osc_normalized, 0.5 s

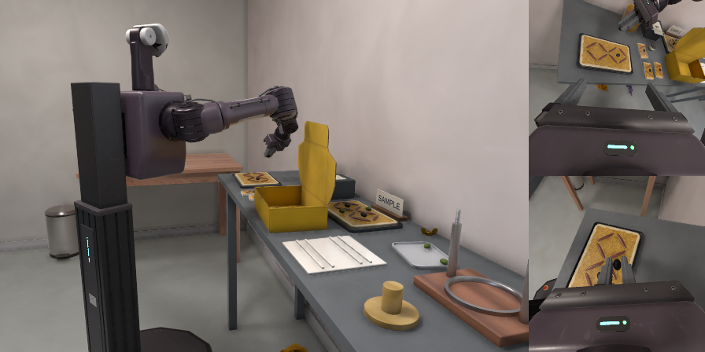R 666 -19 133, 18 69 -70, 97 -25 0, 15. L 471 226 233, 42 -66 -62, -65 -70 31, 110. Base. Camera -643 -1140 394, 74 64 -21, 66 -75 1

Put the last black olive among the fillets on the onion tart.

[0.032, 0.540, -0.397, 0.008, 0.005, 0.056, 0.77, 0.000, 0.003, 0.000, 0.000, 0.000, 0.000, -1.00, 0.000, 0.000, 0.000]
